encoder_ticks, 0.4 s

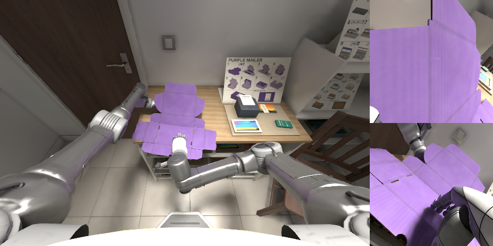R joints 44 21 -94 112 -12 -98 104, 487 42 829, 29 0 -96, 96 1 29, 104, tips 9 -9 133, 25 112 135, 7 113 135, -11 113 132. L joints 57 16 -14 27 91 -78 -15, 719 82 857, -55 -69 -47, -82 55 15, 27, tips 15 -29 134, 25 -72 135, 6 -72 135, -11 -73 131. Torso joints 777. Base. Head 0 50. Camera 134 3 1471, 64 0 -77, 0 -100 0
2551,2285,975,3320,1910,929,3233,104,9,-9,133,25,112,135,7,113,135,-11,113,132,2693,2226,1889,2359,3086,1161,1883,27,15,-29,134,25,-72,135,6,-72,135,-11,-73,131,777,0,0,2048,2050,2616

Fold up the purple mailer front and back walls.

2566,2297,1037,3320,2036,971,3192,104,9,-9,133,25,111,135,7,113,135,-11,112,132,2692,2226,1888,2360,3084,1162,1884,27,15,-29,134,25,-72,135,6,-72,135,-11,-73,131,777,0,0,2048,2051,2615
